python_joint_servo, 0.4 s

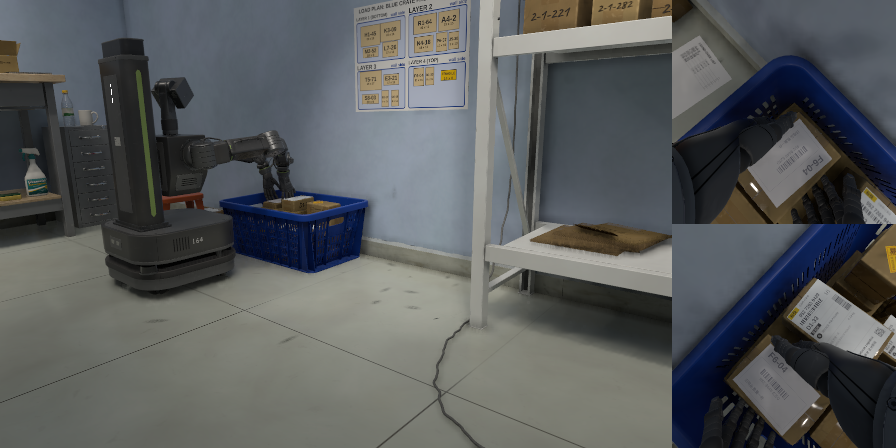R joints 97 9 -118 60 -68 52 -46, 642 21 271, 13 78 -61, 15 -63 -77, 23, tips 58 74 73, 27 105 94, 5 113 99, -17 106 95, -38 90 82. L joints 90 22 -103 66 -82 59 -49, 644 43 272, 13 -78 -61, -17 -62 77, 23, tips 58 -74 73, 26 -105 94, 5 -113 100, -17 -106 95, -38 -90 82. Torso joints 58. Base. Camera -979 -1898 673, 70 67 -22, 69 -73 -3
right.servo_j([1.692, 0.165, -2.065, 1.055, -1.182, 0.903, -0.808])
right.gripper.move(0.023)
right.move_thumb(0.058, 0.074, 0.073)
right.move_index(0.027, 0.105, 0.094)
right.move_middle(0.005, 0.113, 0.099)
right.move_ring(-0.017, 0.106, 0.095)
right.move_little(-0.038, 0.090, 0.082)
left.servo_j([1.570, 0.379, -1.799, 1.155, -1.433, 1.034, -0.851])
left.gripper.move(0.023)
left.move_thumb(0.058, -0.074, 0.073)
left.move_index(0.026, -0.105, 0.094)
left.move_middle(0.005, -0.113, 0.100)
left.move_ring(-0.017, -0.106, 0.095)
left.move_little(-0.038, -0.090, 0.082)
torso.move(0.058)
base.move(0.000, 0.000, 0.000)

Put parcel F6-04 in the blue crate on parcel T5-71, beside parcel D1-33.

right.servo_j([1.677, 0.160, -2.059, 1.044, -1.179, 0.890, -0.814])
right.gripper.move(0.022)
right.move_thumb(0.058, 0.073, 0.073)
right.move_index(0.026, 0.105, 0.095)
right.move_middle(0.005, 0.113, 0.100)
right.move_ring(-0.016, 0.102, 0.098)
right.move_little(-0.038, 0.092, 0.081)
left.servo_j([1.556, 0.378, -1.796, 1.155, -1.432, 1.017, -0.853])
left.gripper.move(0.021)
left.move_thumb(0.057, -0.073, 0.073)
left.move_index(0.026, -0.104, 0.096)
left.move_ring(-0.017, -0.104, 0.097)
left.move_little(-0.038, -0.092, 0.081)
